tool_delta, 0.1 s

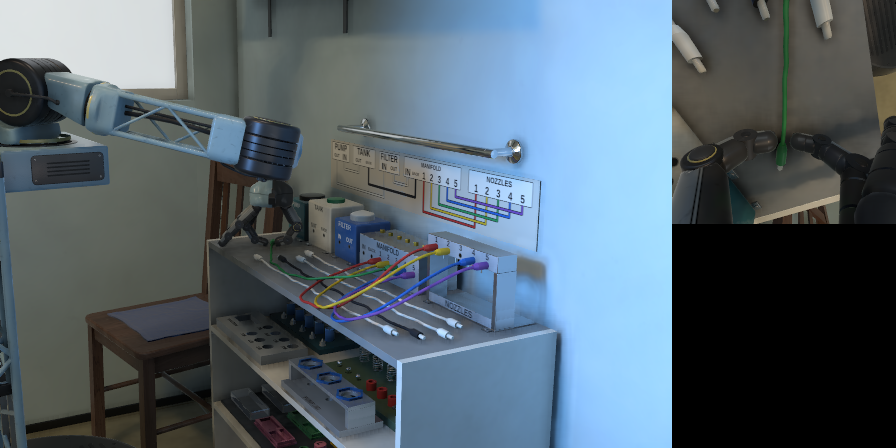R -167 483 1998, -2 100 -1, -100 -2 -4, 15, tips 0 -20 158, 30 125 157, 0 18 160, -30 124 157. Camera 491, 0 21 98, 100 0 0

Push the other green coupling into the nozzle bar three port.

R500500505500500500501t500500501i500500500m500500499r500500500
